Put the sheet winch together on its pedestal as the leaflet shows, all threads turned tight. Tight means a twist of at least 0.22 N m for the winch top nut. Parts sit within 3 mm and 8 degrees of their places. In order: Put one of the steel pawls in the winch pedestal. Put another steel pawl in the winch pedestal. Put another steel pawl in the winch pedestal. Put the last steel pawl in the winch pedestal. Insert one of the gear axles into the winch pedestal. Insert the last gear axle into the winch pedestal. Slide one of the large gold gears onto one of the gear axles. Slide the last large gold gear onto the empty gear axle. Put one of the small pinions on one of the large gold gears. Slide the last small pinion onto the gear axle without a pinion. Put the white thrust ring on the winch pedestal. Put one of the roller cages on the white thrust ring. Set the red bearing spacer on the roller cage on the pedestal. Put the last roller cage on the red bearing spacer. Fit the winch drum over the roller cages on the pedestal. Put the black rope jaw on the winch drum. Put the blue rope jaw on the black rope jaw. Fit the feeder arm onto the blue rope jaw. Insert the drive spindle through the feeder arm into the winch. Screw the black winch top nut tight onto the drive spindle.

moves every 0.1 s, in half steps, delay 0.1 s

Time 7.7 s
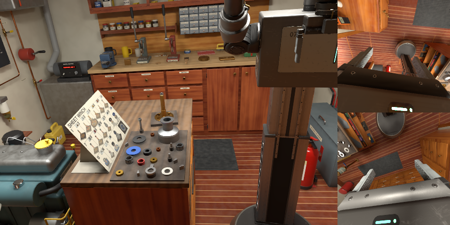C526 R605559437500600500597500474110e542482449 L705559372500600500403500526110e732484428

L495502491 B512500453
B514500444
R494502500 B516500436
L494498503 B518499430
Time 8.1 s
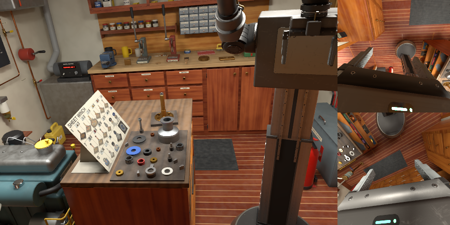C526 R592560435500600500592500460110e532483458 L680560355500600500408500540110e717484408

B519499423
B519499419
B520499418
B521499415
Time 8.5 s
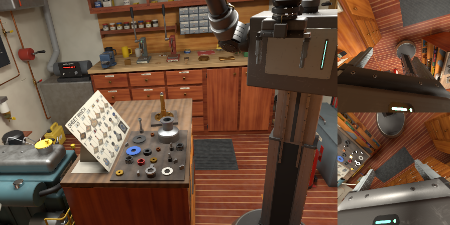C526 R571560439500600500579500438110e520483474 L635559339500600500421500562110e688484383

B521499415
B520499416
R498498504 L498498504 B520498417
B519499422
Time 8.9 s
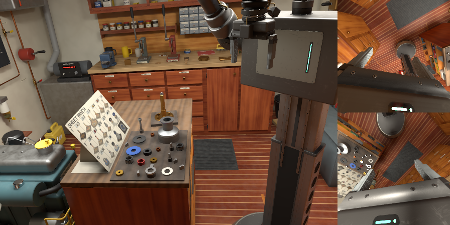C526 R554560446500600500564500423110e511483494 L597560335500600500436500577110e653484365

B518499428
B516499435
L506498500 B515499441
B512499451
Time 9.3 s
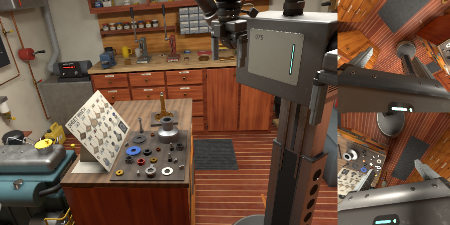C526 R540559456500600500548500412110e508483510 L561559338500600500452500588110e622484357

R504500499 L506500500 B510499461
L506500500 B507500472
B505500482
hold
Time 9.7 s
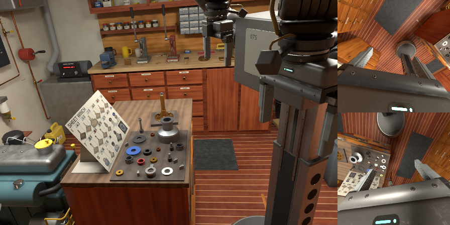C526 R535560461500600500539500408110e507483518 L544559343500600500461500592110e607484355

L506500497
hold
hold
hold
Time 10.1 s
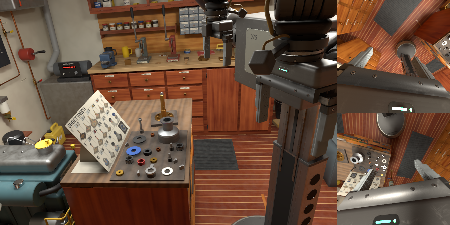C526 R535559461500600500539500408110e507483519 L545559342500600500461500592110e607484355

hold
hold
hold
hold
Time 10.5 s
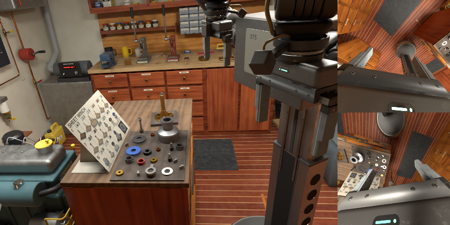C526 R535560461500600500539500408110e507483518 L545559342500600500461500592110e607484355

hold
hold
hold
hold
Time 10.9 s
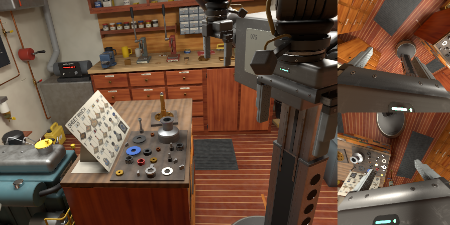C526 R535559461500600500539500408110e507483518 L545559342500600500461500592110e607484355

hold
hold
hold
hold
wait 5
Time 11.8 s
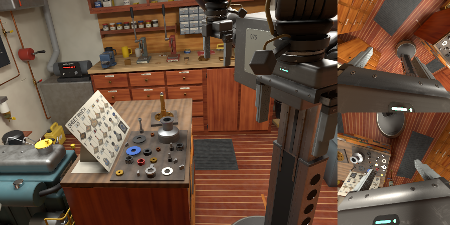C526 R535560461500600500539500408110e507483518 L545559342500600500461500592110e607484355

R496496504500508500500e507490513
R488492514500522500500e512484527
R475496529500542497500e496494539
R462506541500558497500e476510547
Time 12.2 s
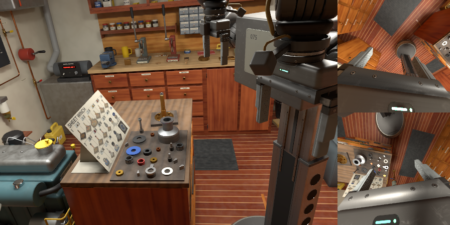C526 R533559463501600500524500403110e508481523 L545560342500600500461500592110e607484355

R447518552499568496500e463524557
R439528558499572496460
R436536563499574496460
R437540565500574497460e475526578
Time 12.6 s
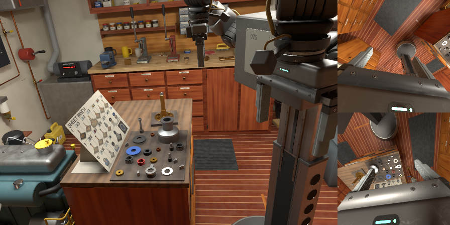C526 R520564475504600498472499404103e499488537 L545559342500600500461500592110e607484355

R437544565500574497460e482524580
R437548565497574497460e476538580
R434554564497572497460e471552580
R430556566497572497472e475556576
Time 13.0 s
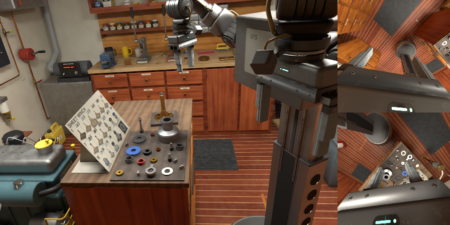C526 R507574488505600495427500432046e494495554 L545559342500600500461500592110e607484355

R429562567497572497500e479558577
R432564564497570500500e485556572
R436568563497570500500e495546565
R439570560497568500500e498544559
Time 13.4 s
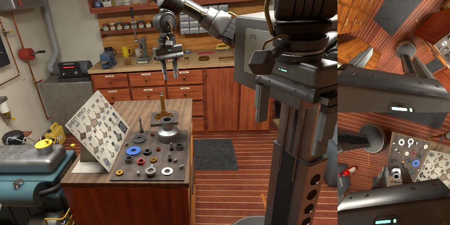C526 R492588502503600491402501478032e490507569 L545559342500600500461500592110e607484355

R440572556497566503500e496552554
R442578555497562503500e493562548
R445584552497560503500e493564542
R449588548497558503500e492570538
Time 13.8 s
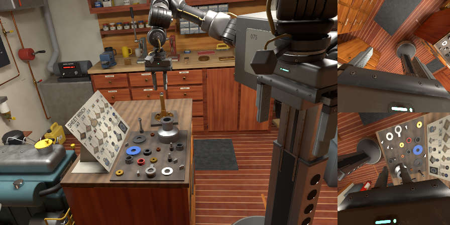C526 R479605514497599488403500525032e489520580 L545559342500600500461500592110e607484355

R455592540497554503500e489574527
R464592531499546501500e488568517
R477584522499532501500e490556507
R487570512499516501500e493538504
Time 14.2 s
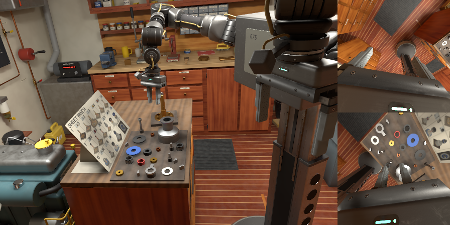C526 R471624521493599489417500556032e487534584 L545559342500600500461500592110e607484355

R493550504499506501500e494526500
R497534500e494520497
R500516500e497510497
Re500504503
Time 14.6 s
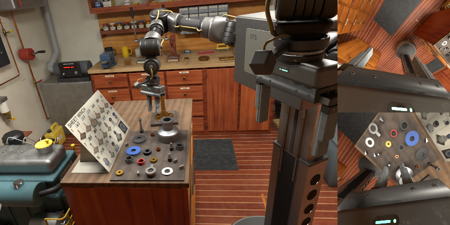C526 R470632522492599489419500558032e486538584 L545559342500600500461500592110e607484355

hold
hold
hold
R497494494499496501500
R493492487497492503500
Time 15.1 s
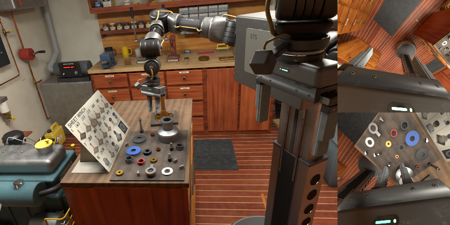C526 R471632522492599488418500558032e486538584 L545559342500600500461500592110e607484355

R488498476493484507500
R481510463488476508500
R475522453486470508500
R472534447484468507500
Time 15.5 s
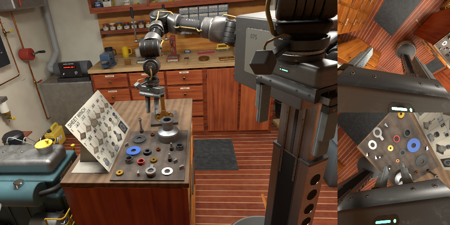C526 R468633516490598481411500546032e485541583 L545559342500600500461500592110e607484355

R471542443481468507500
R471546440481468507500
R471552437481468507500
R471556437481468504500
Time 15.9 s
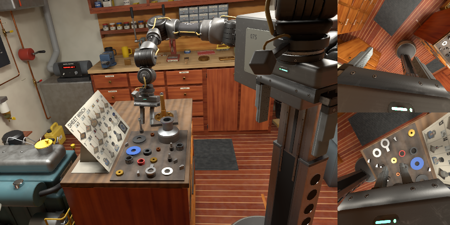C526 R461642503492594467403500524032e482549578 L545559342500600500461500592110e607484355

R471560437481468504500
R472562438480468502500e480548450
R474568437482468501500
R474570440482468501500
